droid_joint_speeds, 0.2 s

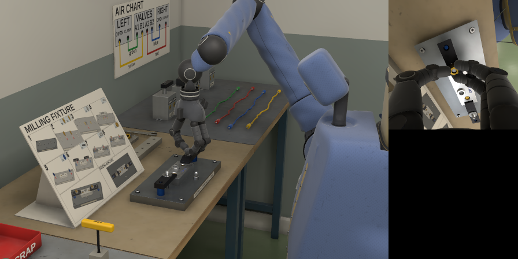R joints 144 25 -105 124 -68 45 44, 512 -10 74, 0 0 -100, -85 53 0, 4, tips 0 -16 159, 15 11 160, -15 11 160. Torso joints 307. Base. Camera 134 1724 766, 19 -92 -33, -98 -21 2

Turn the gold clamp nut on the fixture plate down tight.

[-0.10, 0.04, 0.13, 0.00, -0.13, -0.03, 1.78, 1.00, 0.000, 0.000, 0.000, 0.000, 0.000, 0.000, 0.000, 0.000, 0.000, -0.007, 0.000, 0.000, 0.00]
